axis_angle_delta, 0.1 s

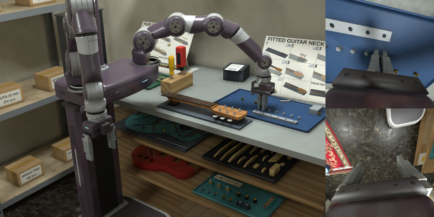R 301 -337 87, 0 0 -100, 0 100 0, 94. L 513 464 18, 1 1 -100, -100 4 -1, 11. Base. Camera 1298 -1159 767, -60 70 -39, 77 63 -5

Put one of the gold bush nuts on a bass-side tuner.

right position: 0.1 0.0 0.0
left position: -1.5 0.1 0.0; rotation: -0.01 -0.99 -0.11 0.1; gripper: 0.0
base: 0.0 0.0 0.0
